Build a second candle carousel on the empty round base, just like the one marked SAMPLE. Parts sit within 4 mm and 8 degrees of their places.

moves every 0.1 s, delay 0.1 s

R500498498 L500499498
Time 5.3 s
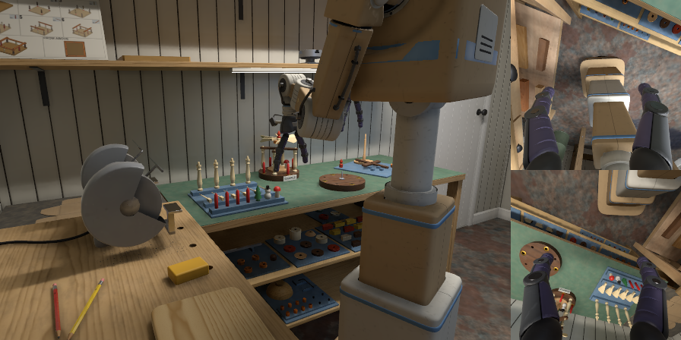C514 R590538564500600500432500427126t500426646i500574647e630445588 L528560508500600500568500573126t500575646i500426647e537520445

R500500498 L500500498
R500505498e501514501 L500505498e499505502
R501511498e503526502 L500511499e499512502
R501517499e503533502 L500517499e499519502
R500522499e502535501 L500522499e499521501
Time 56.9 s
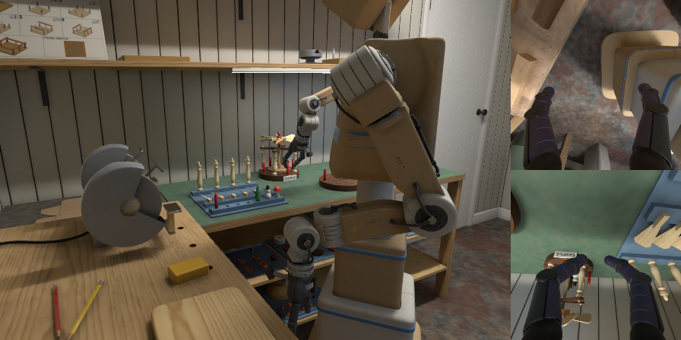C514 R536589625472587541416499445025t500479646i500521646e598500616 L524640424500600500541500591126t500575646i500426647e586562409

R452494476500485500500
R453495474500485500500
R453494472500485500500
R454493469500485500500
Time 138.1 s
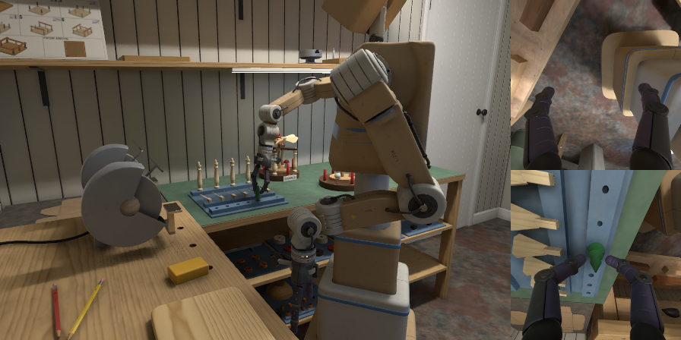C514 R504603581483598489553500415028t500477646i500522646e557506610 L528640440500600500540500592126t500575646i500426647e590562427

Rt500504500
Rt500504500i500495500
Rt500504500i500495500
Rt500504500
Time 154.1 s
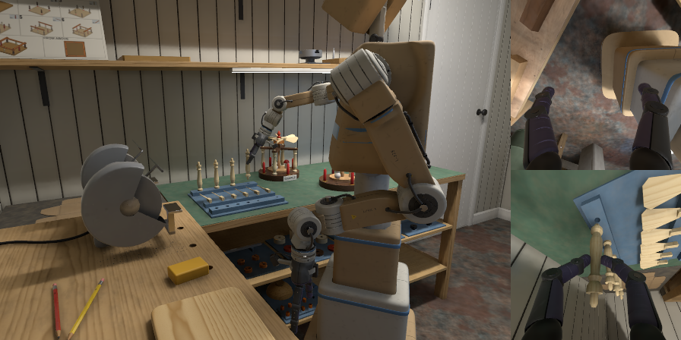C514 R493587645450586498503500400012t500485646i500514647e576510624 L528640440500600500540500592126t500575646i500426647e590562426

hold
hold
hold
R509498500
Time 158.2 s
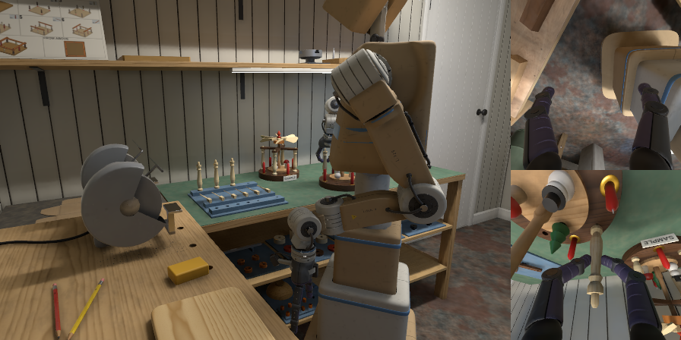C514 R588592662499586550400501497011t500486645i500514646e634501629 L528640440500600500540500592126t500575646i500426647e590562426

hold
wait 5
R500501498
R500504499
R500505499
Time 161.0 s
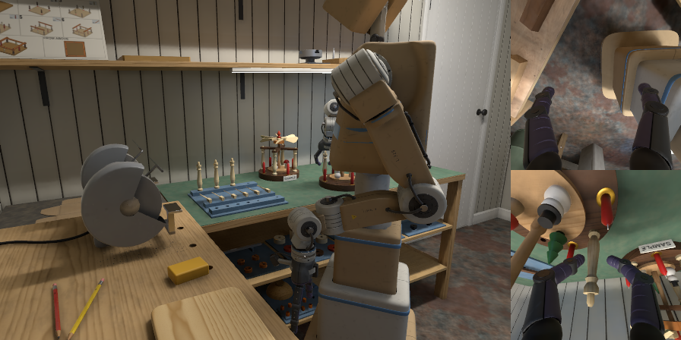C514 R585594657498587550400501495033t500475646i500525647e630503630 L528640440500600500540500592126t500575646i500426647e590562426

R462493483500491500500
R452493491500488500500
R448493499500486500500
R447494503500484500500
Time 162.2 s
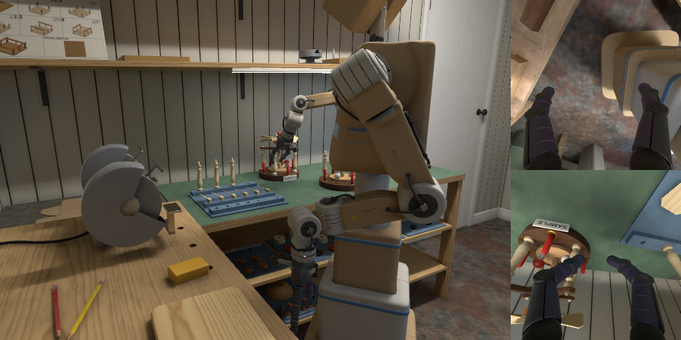C514 R522589651468587538424500435033t500475646i500525647e597513630 L528640440500600500540500592126t500575646i500426647e590562426

R453494476500483501500
R453496474500484501500
R454499474500485501500
R454501474500486501500
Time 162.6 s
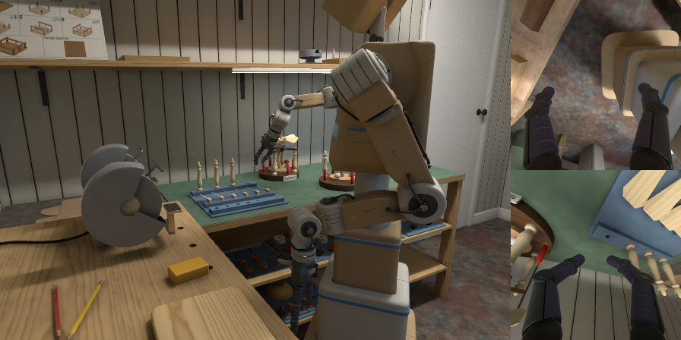C514 R502588641460587529441500419033t500475646i500525647e583515626 L528640440500600500540500592126t500575646i500426647e590562426

R456505475500488500500
R461508477501490500500
R471508483
R481506488500498501500
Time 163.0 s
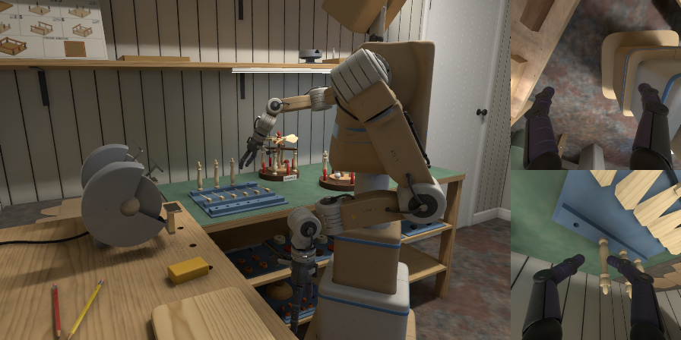C514 R486592633457587523453500412033t500475646i500525647e570517618 L528640440500600500540500592126t500575646i500426647e590562426

R491503494500500501500
hold
hold
hold
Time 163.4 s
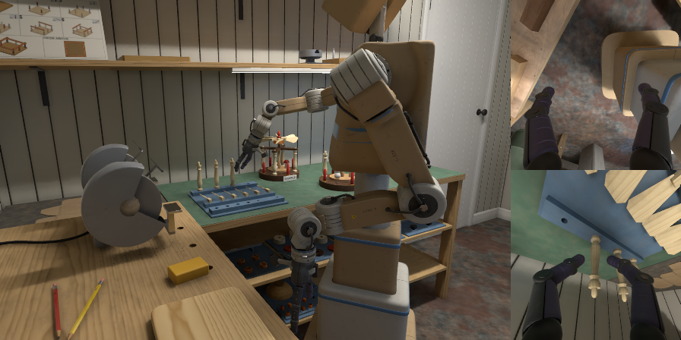C514 R483593631456587523453500412033t500475646i500525647e567517616 L528640440500600500540500592126t500575646i500426647e590561426

hold
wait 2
R496501501
R491503504
R486504506
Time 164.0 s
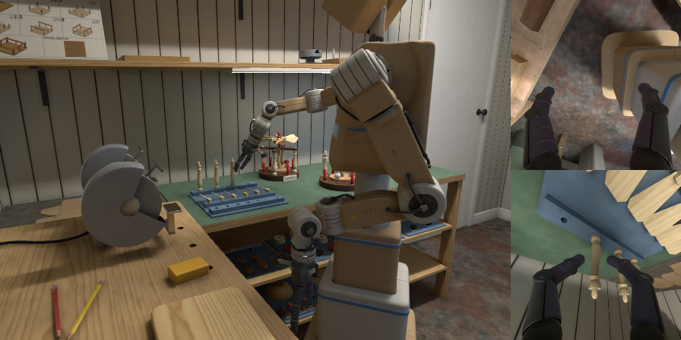C514 R482594632456587523453500412033t500475646i500525647e565518615 L528640440500600500540500592126t500575646i500426647e590561426

R484505507
R486504507
R490502505
R495500502
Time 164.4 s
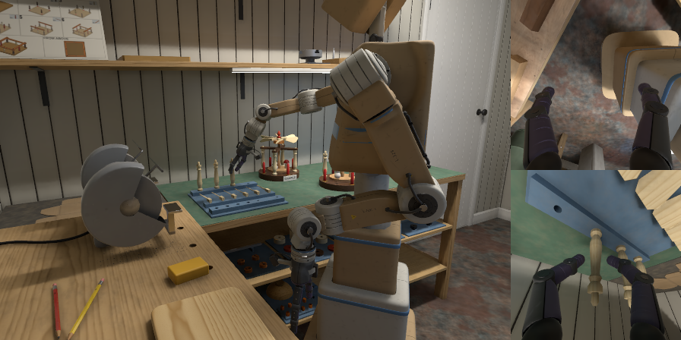C514 R476596636456587523453500412033t500475646i500525647e557518607 L528640440500600500540500592126t500575646i500426647e590561426

hold
hold
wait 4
R502498499
hold
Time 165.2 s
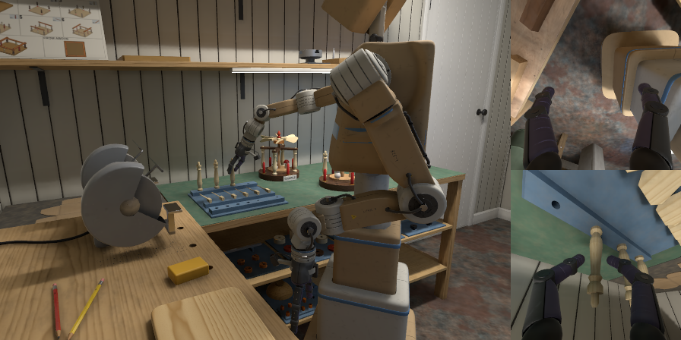C514 R475597636456587523453500412033t500475646i500525647e557518606 L528640440500600500540500592126t500575646i500426647e590561426

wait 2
Rt500504500i500495500
hold
Rt500504500i500495500
Rt500504500i500495500
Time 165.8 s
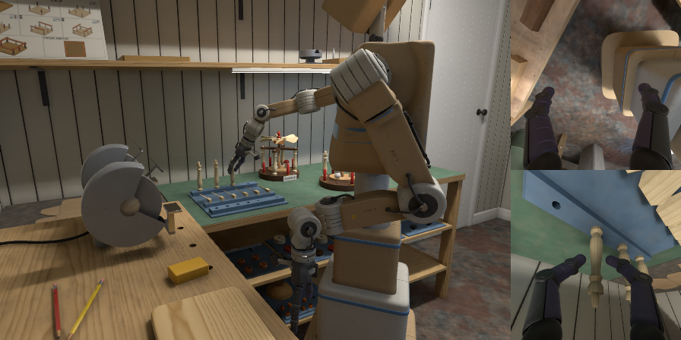C514 R475597636456587523453500412026t500478646i500521647e557518606 L528640440500600500540500592126t500575646i500426647e590561426

Rt500504500i500495500
Rt500504500i500495500
Rt500504500i500495500
Rt500504500i500495500
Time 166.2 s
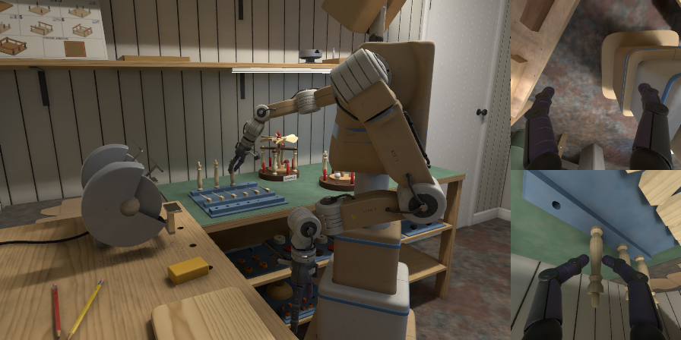C514 R475597636456587523453500412016t500483646i500516647e557518606 L528640440500600500540500592126t500575646i500426647e590561426

Rt500502500i500499499
Rt500503499i500493497
Rt500508497i500486494
Rt500511495i500481492
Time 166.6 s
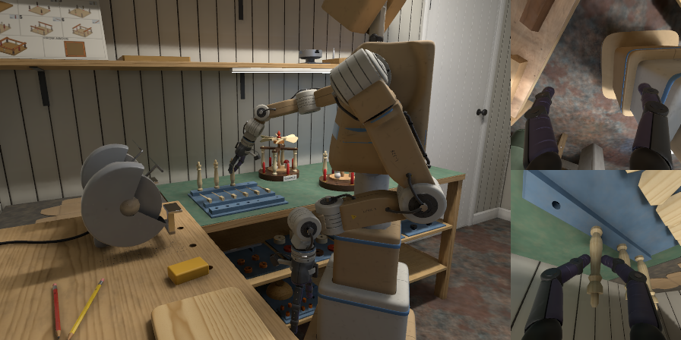C514 R475597636456587523453500412014t500484646i500515647e557518606 L528640440500600500540500592126t500575646i500426647e590561426

Ri500483493
Rt500512495i500483493
hold
hold
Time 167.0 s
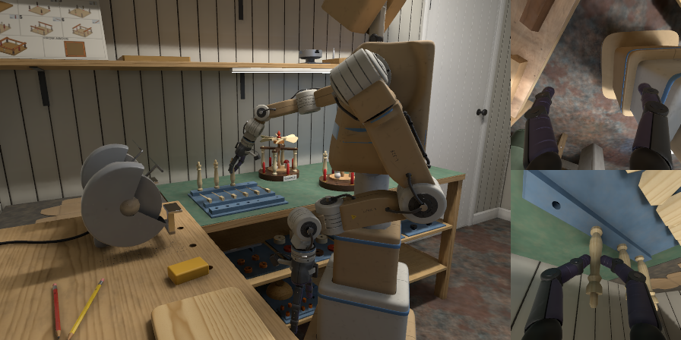C514 R475597636456587523453500412012t500485646i500513646e557518606 L528640440500600500540500592126t500575646i500426647e590561426

R502493499
R502488499
R501484499
R501483499
R501481499
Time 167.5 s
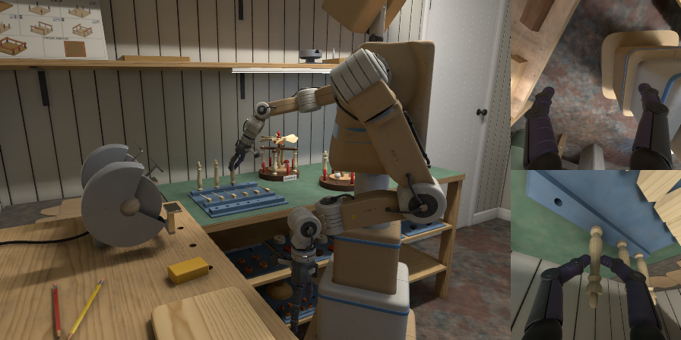C514 R475592636456587523453500412012t500485646i500513646e558515608 L528640440500600500540500592126t500575646i500426647e590561426

R502481499
R502487498
hold
R501498499
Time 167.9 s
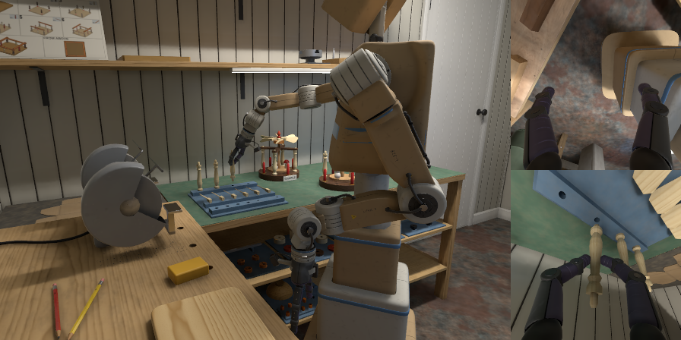C514 R475587636456587523453500412012t500485646i500513646e559513610 L528640440500600500540500592126t500575646i500426647e590561426

hold
hold
hold
R504490497
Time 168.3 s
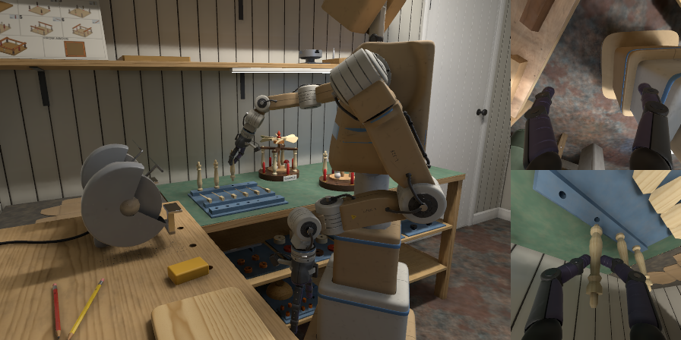C514 R475587636456587523453500412012t500485646i500513646e559513610 L528640440500600500540500592126t500575646i500426647e590561426

R507482495
R511471490
R515463487
R516458483e512480514
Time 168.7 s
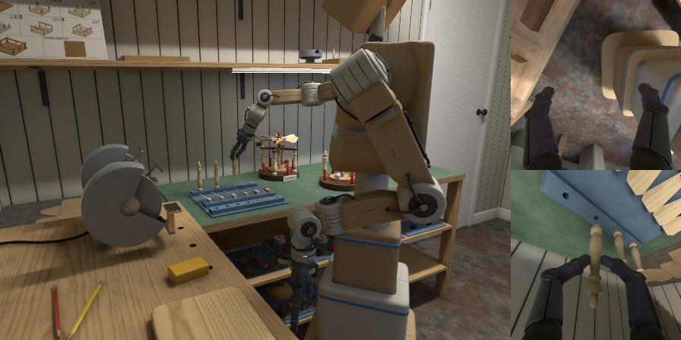C514 R479577633456586524453500412012t500485646i500513646e564510616 L528640440500600500540500592126t500575646i500426647e590561426

R516458480500499499500
R513468481
R508477485500500499500
R504487491
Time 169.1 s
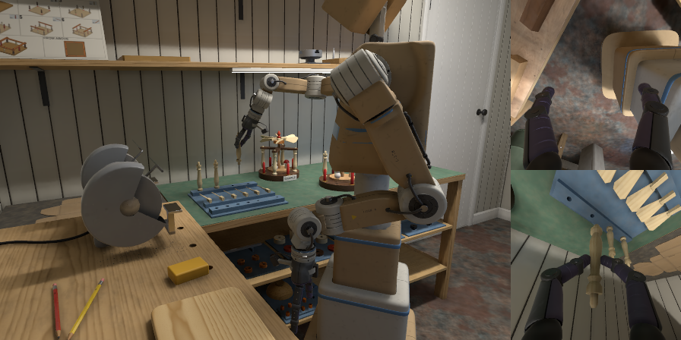C514 R484564626456586524453501412012t500485646i500513646e567503619 L528640440500600500540500592126t500575646i500426647e590562426

R502494495
hold
hold
hold
hold
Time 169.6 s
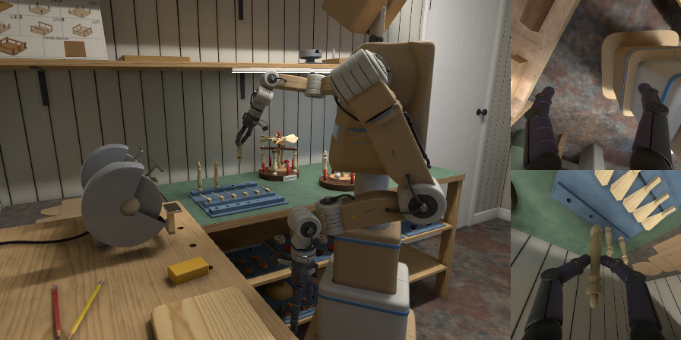C514 R484563625456587524453501412012t500485646i500513646e567503619 L528640440500600500540500592126t500575646i500426647e590562426

R500498498
hold
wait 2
B499498497
B495492487
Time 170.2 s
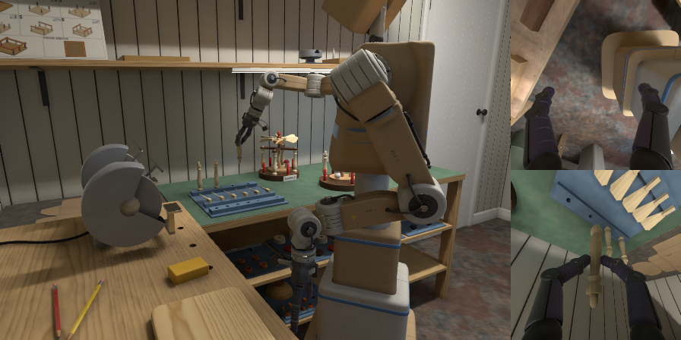C514 R484563625456587524453501412012t500485646i500513646e567502619 L528640440500600500540500592126t500575646i500426647e590562426

B490483472
B484474458
B478467445
R503499501 B473461435
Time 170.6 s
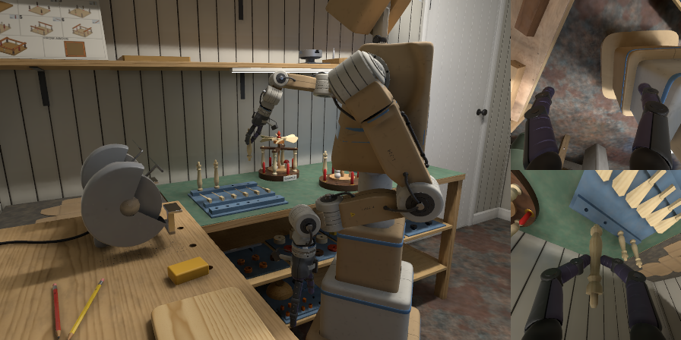C514 R504563639459587528445501416012t500485646i500513646e591502627 L531640450500600500548500588126t500575646i500426647e593561433

B470456427
B469455423
B469455423
B469455425
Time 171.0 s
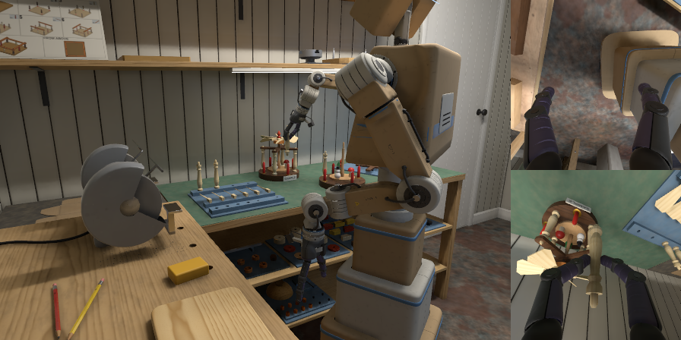C514 R555563664465587535429500429012t500485646i500513646e638502634 L542640474500600500565500576126t500575646i500426647e598562444

B472458431
B476463440
B481470451
B486479465
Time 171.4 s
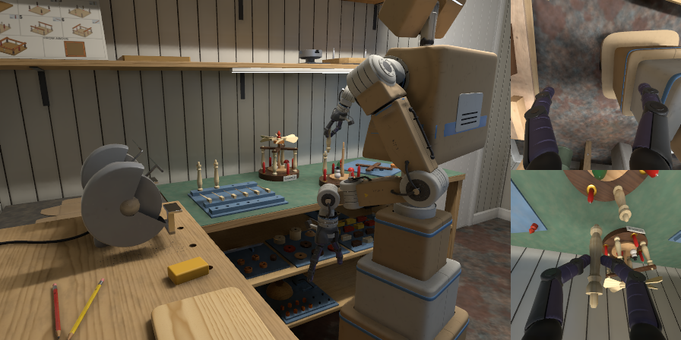C514 R605563677472587541417500444012t500485646i500513646e677502632 L557640492500600500578500562126t500575646i500426647e605562452

B492489481
hold
hold
hold
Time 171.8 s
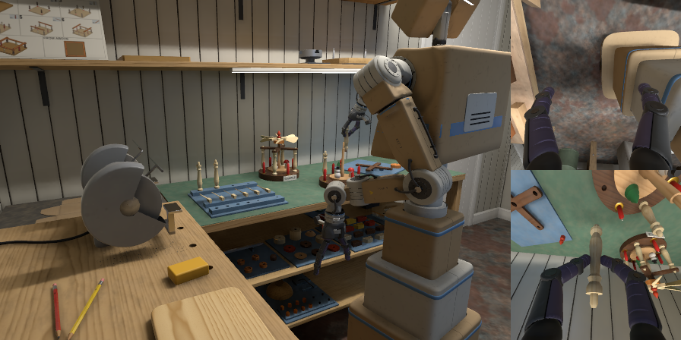C514 R617563678474587543415501448012t500485646i500513646e684502631 L560640496500600500581500558126t500575646i500426647e607562454

hold
hold
hold
hold
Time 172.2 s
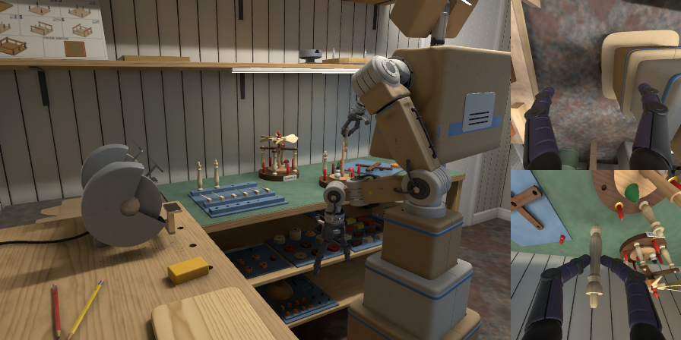C514 R618563678474587543415500448012t500485646i500513646e685502631 L561640496500600500581500558126t500575646i500426647e607562453

R500506496
R500515493
R502529489
R501537486
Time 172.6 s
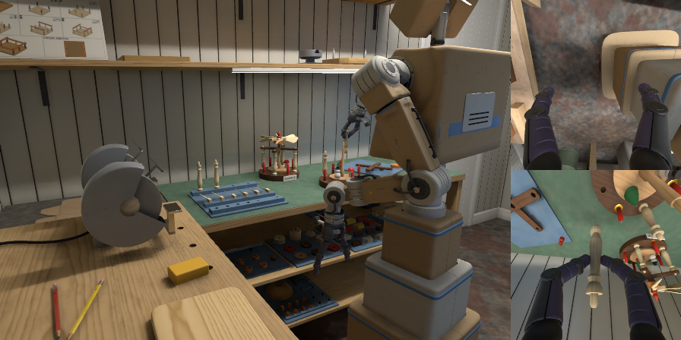C514 R617567677474587543415501448012t500485646i500513646e686506630 L560640496500600500581500559126t500575646i500426647e607562453

R502543484
R501540485501499500500
R501532487
R501521490
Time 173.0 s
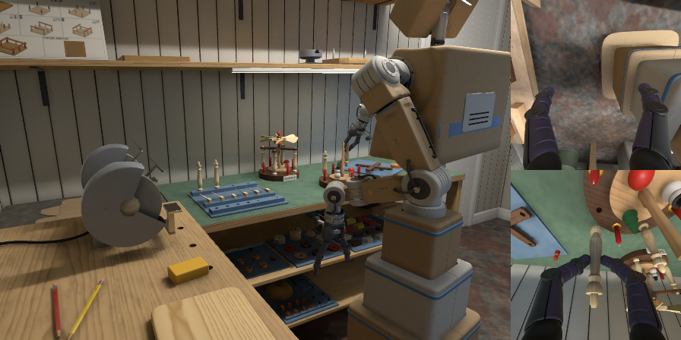C514 R618585671475587543415501447012t500485646i500513646e687516629 L560640496500600500581500559126t500575646i500426647e607562453

R501509495
hold
hold
hold
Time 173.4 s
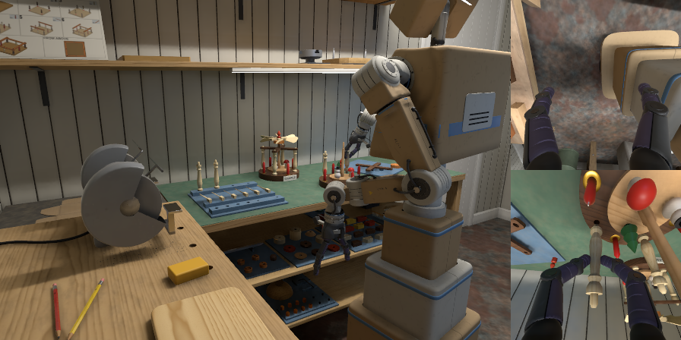C514 R618589670474587543415501447012t500485646i500513646e688517629 L560640496500600500581500559126t500575646i500426647e607562453

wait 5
R501498499
hold
R501498499
hold
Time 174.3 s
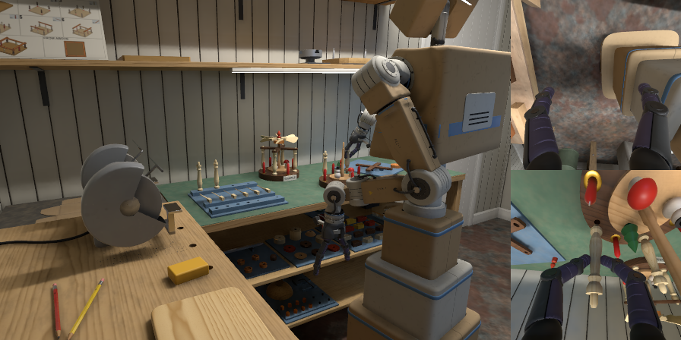C514 R618589670474587543415501447012t500485646i500513646e688517629 L560640496500600500581500559126t500575646i500426647e607562453

hold
R500501498t500515494i500480492
R500504498t500522489i500470485
R500505499t500523488i500468483
R500503499t500523488i500467482
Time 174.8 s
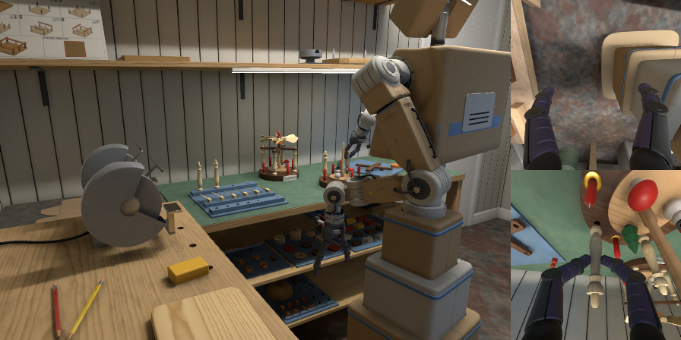C514 R618590670474587543415501447011t500486645i500513647e688518628 L560640496500600500581500559126t500575646i500426647e607562453

R501503498
R501503498500500501500
R501503499
R501503499
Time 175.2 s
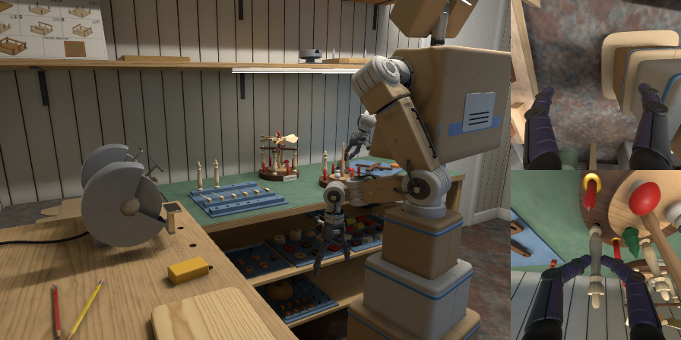C514 R618592670474586543415500447010t500486645i500513647e689519628 L560640496500600500581500559126t500575646i500426647e607562453

hold
R500503499
R501503499499500499500
hold
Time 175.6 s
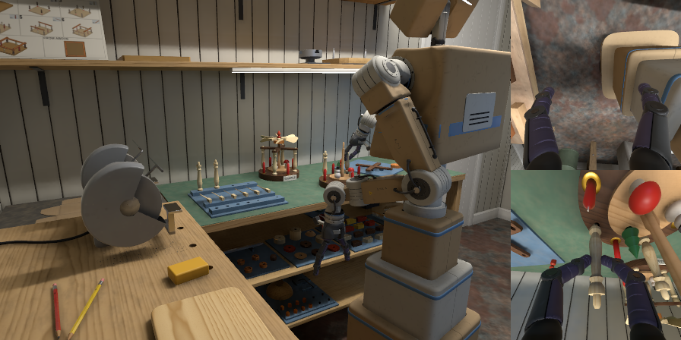C514 R618592670473586543415500447010t500486645i500514647e689519628 L560640496500600500581500559126t500575646i500426647e606562453

hold
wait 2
R502500498
R502498498
R501495499
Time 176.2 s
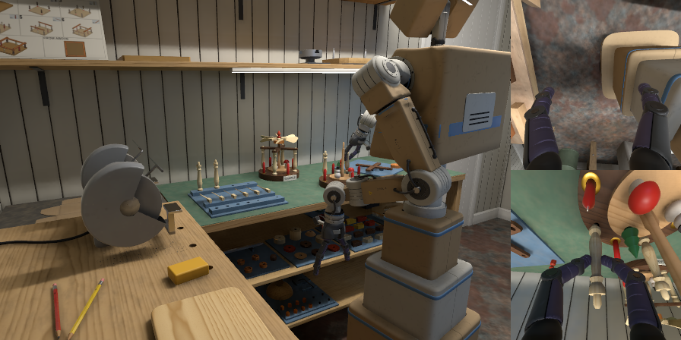C514 R618592670474587543415500447010t500486645i500514647e689519628 L560640496500600500581500559126t500575646i500426647e606562453

R500493499
R500493499
hold
hold
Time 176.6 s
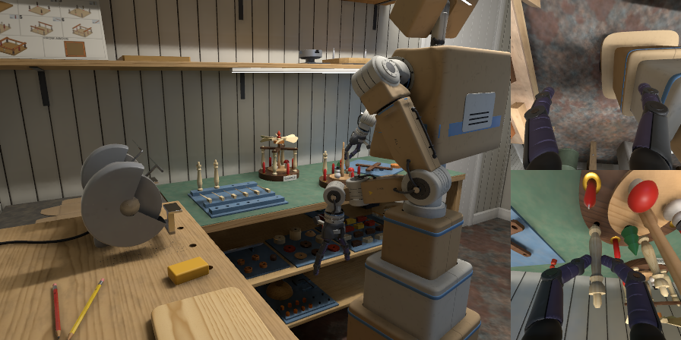C514 R618590670474587542415500447010t500486645i500514647e689518628 L560640496500600500581500559126t500575646i500426647e607562453

hold
Rt500521489i500466480
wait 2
R500501499499500503500
R500502499498500505500
R501502499498500504500
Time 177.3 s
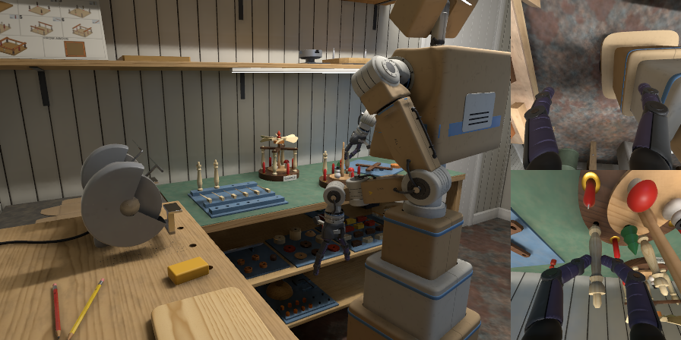C514 R618591670471586541415497447010t500486645i500513647e690519628 L560640496500600500581500559126t500575646i500426647e607562453

hold
R500500499
R500502499
R500503498
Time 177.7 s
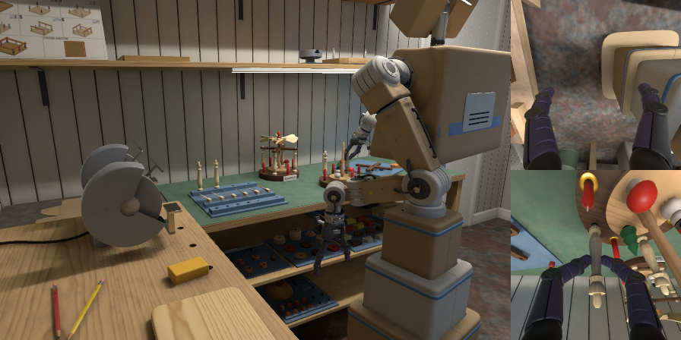C514 R618592670470586540415495447010t500486645i500513647e691519628 L560640496500600500581500559126t500575646i500426647e607562453

R500502498
R500501499
hold
hold
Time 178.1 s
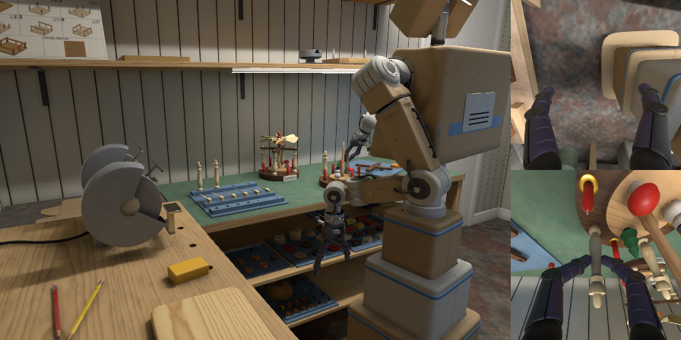C514 R618593670470586540415495447010t500486645i500513647e691520628 L560640496500600500581500559126t500575646i500426647e606562453

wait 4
R500501499
R500503499
R501505498
R501504498
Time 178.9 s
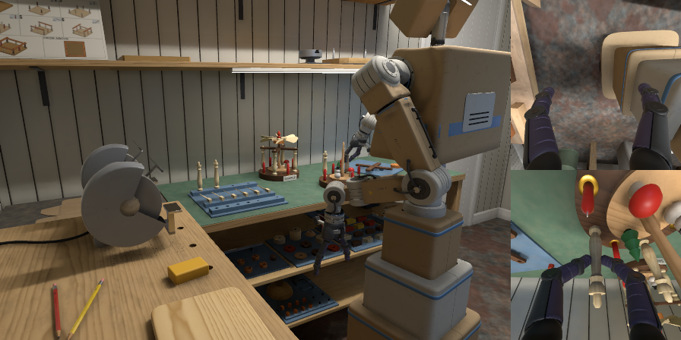C514 R618595670470586540415495447010t500486645i500513647e691521628 L560640496500600500581500559126t500575646i500426647e606562453

R500502499
hold
hold
Rt500516493i500473487
Rt500506498i500490497
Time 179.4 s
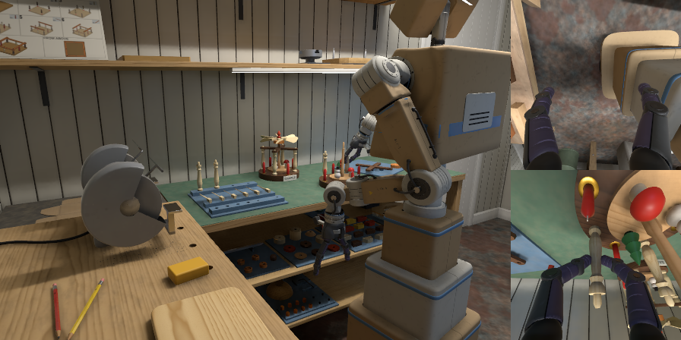C514 R618595670470586540415495447011t500486645i500514647e691521628 L560640496500600500581500559126t500575646i500426647e606562453

Rt500499500i500501500
Rt500497500i500503500
Rt500495500i500505500
Rt500489500i500511499
hold
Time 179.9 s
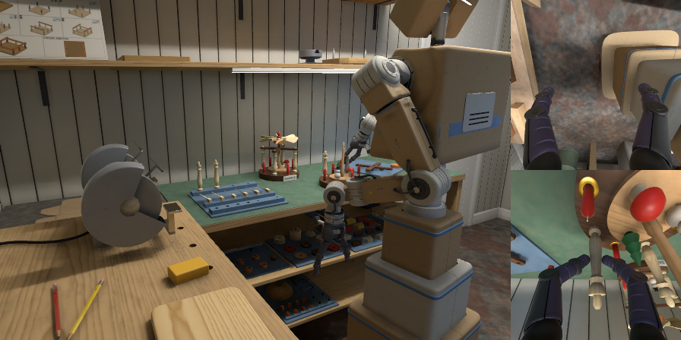C514 R618596670470586540415495447022t500480645i500519647e691521628 L560640496500600500581500559126t500575646i500426647e606562453

Rt500495501i500506500
R501497498
R502493497
R504488495i500499500
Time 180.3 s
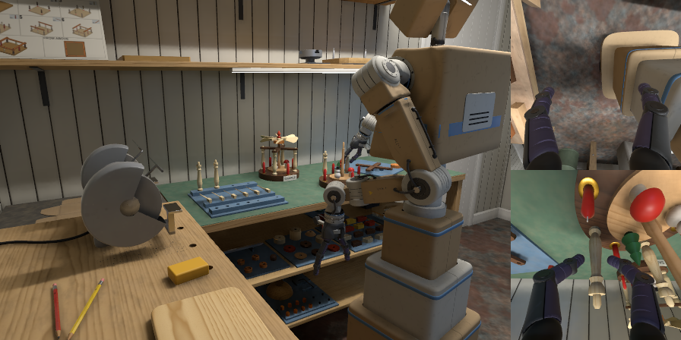C514 R619595669470586540415495447034t500475646i500525647e692521628 L560640496500600500581500559126t500575646i500426647e606562453

R506480492
R508473489
R510463488501500499500e508480505
R510457488501500498500
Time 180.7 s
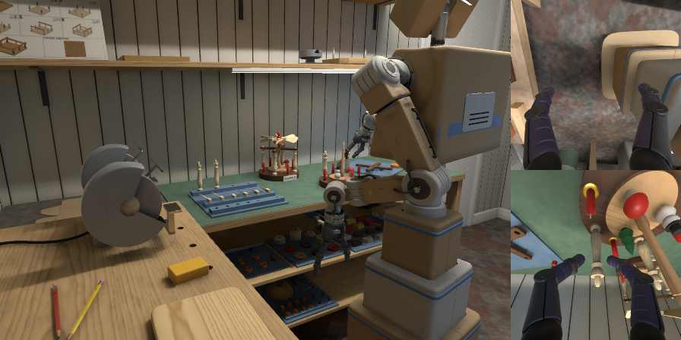C514 R622585666470586541415496447033t500475646i500525647e696516629 L560640496500600500581500559126t500575646i500426647e607562453

R507455492
R503455496500501498500e494470505
R500465501500501498500e491470504
R497475504e492473503
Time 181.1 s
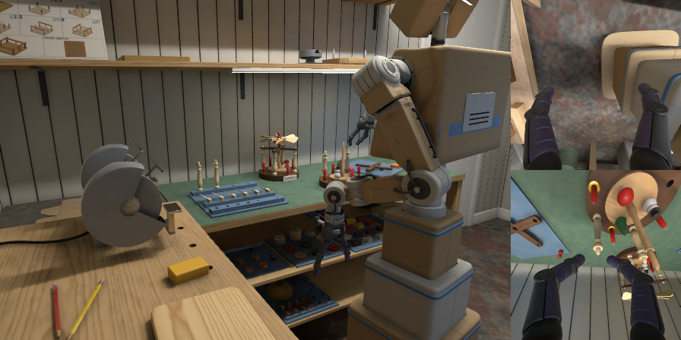C514 R624568665472586542415498448033t500475646i500525647e695505631 L560640496500600500581500559126t500575646i500426647e606562453

R497487504e494487501
Re498495501
R500497499
hold
